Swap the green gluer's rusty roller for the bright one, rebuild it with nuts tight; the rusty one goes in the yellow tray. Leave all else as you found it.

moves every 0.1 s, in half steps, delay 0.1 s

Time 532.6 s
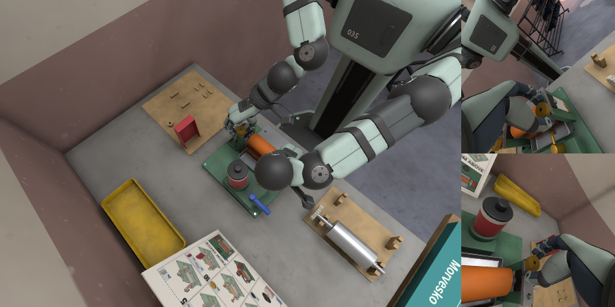C564 R499642337500600500401500486031t513517604i520560606m505560605r492534555e524556393 L528644305500600500444500417031t513483605i520439605m505439605r492467555e577588316

R503498503t500504500i500494500m500495500 Lt500496500i500505500m500504500
Rt500504500i500494500m500495500 Lt500496500i500505500m500504500
Rt500504500i500499500m500500499 Lt500501500i500505500m500504500
Rt500504499i500496499m500497499 Lt500498500i500501500m500501500
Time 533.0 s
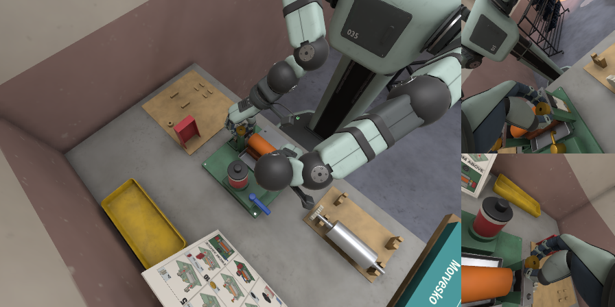C564 R499642337500600500401500486023t513521605i520556606m505557606r492534555e524555393 L528644305500600500444500417023t513480605i520445606m505443605r492467555e577588316

Rt501510497i499493497m500494497r500500498 Lt500491498i500504499m500503499r500500499
Rt501516495i498489496m500490496 Lt501484496i499506498m500505498r500500498
Rr500500497 Lt501482494i499508497m500507497r500500497
R501498501500486500500m499491497 L504498504500486500500
R501498501500468500500i499490497r500500498e475498526 L504498504500468500500t502483495i499509498m499509497r500500498
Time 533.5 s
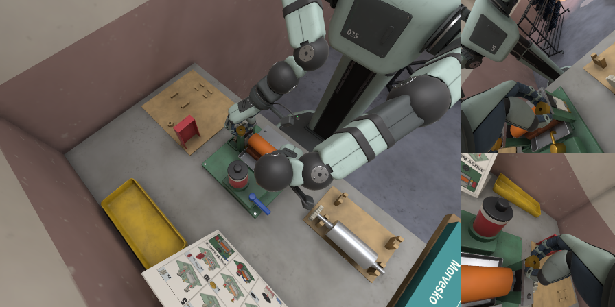C564 R499642337500600500401500486020t512522604i520555605m506556605r492534553e524555393 L528644305500600500444500417020t513478604i520446605m505444605r492467553e577588316

R502498504500438500500t502516495r500500498 L504498504500438500500r500500498
R502498504501408499500r500500498 L504496504501408501500i499508498r500500498
R502498504500394500500 L504496504501394501500
R500498503500392500500r500500498 L502496504500390500500r500500498
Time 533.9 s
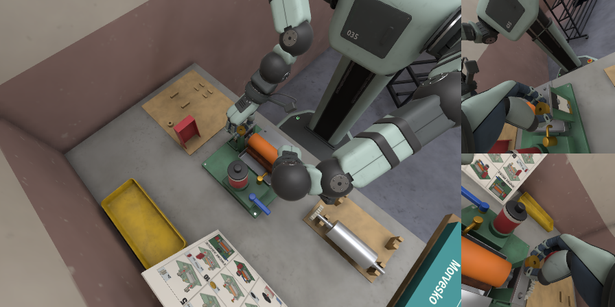C564 R499642337500600501417501444020t513523604i520555605m504555605r492534551e516553404 L528644305500600500486500401019t513478604i520447605m504444605r492466551e585579310

R500498503501390501500e435532579 L502496504500388500500e570426486
R500500503500388500500 L501496501501388501500
R500500503500386500500t499516495r500501498 L503496500501388501500r500499499
R500500503500386500500 L503496500500388500500
